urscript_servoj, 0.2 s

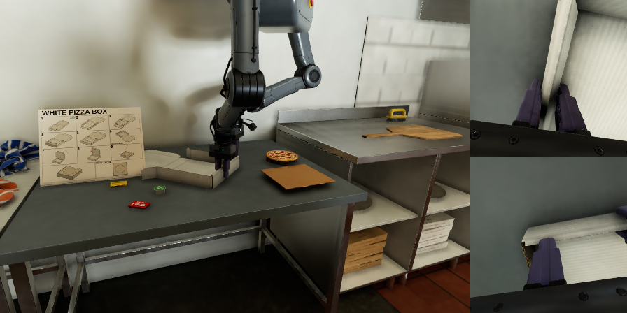R joints -22 11 -46 100 33 -74 14, 182 -71 79, 0 0 -100, 0 100 0, 0. L joints -11 17 -53 90 -2 -69 -33, 181 55 29, 1 0 -100, 100 0 1, 23. Torso joints 681. Base. Camera -279 1043 461, 36 -88 -31, -92 -39 2
servoj([-0.3892, 0.1991, -0.7953, 1.7466, 0.5700, -1.2934, 0.2508]) # right
rq_move(255) # right
servoj([-0.2000, 0.3027, -0.9271, 1.5660, -0.0366, -1.1995, -0.5746]) # left
rq_move(194) # left
set_torso([0.681])
set_base([0.000, 0.000, 0.0000])

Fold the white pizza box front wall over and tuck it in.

rq_move(252) # right
servoj([-0.2098, 0.2871, -0.8958, 1.5495, -0.0653, -1.2040, -0.5807]) # left
rq_move(219) # left
